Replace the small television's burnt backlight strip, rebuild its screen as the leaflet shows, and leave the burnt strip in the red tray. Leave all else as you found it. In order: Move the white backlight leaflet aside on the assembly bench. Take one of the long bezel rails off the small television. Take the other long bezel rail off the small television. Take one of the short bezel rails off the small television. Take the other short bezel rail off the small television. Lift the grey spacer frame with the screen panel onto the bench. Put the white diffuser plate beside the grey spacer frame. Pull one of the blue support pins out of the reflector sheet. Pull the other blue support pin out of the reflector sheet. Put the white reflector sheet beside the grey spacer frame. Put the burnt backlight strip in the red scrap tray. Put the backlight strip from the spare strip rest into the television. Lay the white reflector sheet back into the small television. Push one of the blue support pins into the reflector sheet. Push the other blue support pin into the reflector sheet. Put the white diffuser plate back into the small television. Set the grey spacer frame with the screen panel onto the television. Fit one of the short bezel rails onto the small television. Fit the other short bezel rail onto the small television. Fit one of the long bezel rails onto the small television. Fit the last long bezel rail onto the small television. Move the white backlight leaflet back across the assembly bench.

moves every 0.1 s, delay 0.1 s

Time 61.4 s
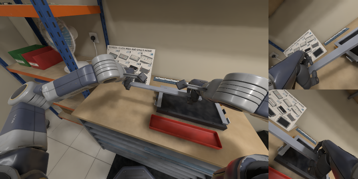C543 R560578323507598519530480593010t518529606i519564608m507545563r490543556l478541551e622550259 L490578345507598521472522406011t518471607i518436607m506455563r490457556l478458551e407560305

R463522526495496502500e478507555 L460522516495495502500
R463524526495495502500 L460524515494495502500
R463524526495495502500 L460524515494495501500
R462523526495496502500 L460524515494495501500
R462524527494496501500e470506536 L460524516494495502500e487510485
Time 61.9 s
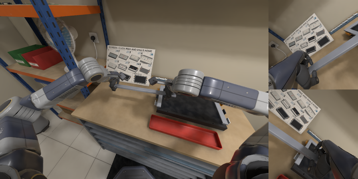C543 R539590337502600510523490597010t518529606i519564608m507545563r490543556l478541551e610552286 L469590354503599511479511403011t518471607i518436607m506455563r490457556l478458551e394570295

R463524527494495501500e470507532 L461524516494495502500e487506486
R463524527495495502500e470514529 L461523516494495501500
R463524527495495502500e466519528 L461523515494495501500
R463524527495495501500 L461523515494495501500
R463525527495496501500 L462524515494495501500
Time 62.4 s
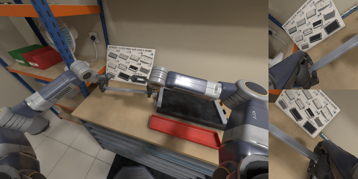C543 R519602352499600498515502599010t518529606i519564608m507545563r490543556l478541551e593558303 L447602363500600499487499401011t518471607i518436608m506455563r490457556l478458551e388575287

R463525527495496501500 L462524516494495501500
R464525526495495501500 L463524515494496501500
R467525524495496501500e463510514 L465525513495496501500e500503499
R473527519496497501500e469509510 L472526511496496501500
R482530513498497501500 L481528507497497501500
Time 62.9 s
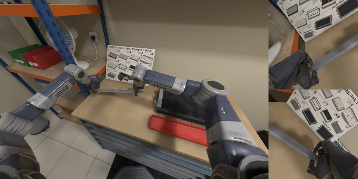C543 R500615365499599487507513599010t518529606i519564608m507545563r490543556l478541551e574565313 L428616371499599488495488401011t518471607i518436607m506455563r490457556l478458551e387579284

R491529507499498500500 L491527503
R498524502 L498522501
R501517499 L501516499
R501510498 L501509499
R501505499 L501504499
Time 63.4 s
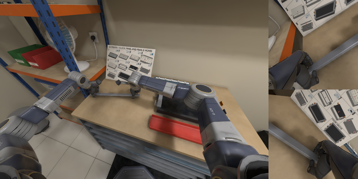C543 R496627368499599485505515599010t518529606i519564608m507545563r490543556l478541551e567571315 L424627372499599487496486401011t518471606i518436607m506455563r490457556l478458551e388584283

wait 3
Lt500489496
hold
R501501500
R502501500
hold
R502501500
hold
hold
L501501500
